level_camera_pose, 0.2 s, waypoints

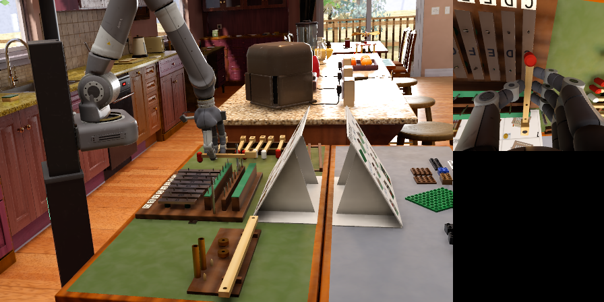R -77 515 1796, 7 99 7, 20 -9 98, 10, tips 0 -18 176, 30 16 178, 0 15 178, -30 15 178. Base. Camera 627, -2 27 96, 100 6 0
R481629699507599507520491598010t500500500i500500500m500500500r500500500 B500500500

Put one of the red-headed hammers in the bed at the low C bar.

R481631699507599507520492598000t500506498i500498499m500494498r500497499
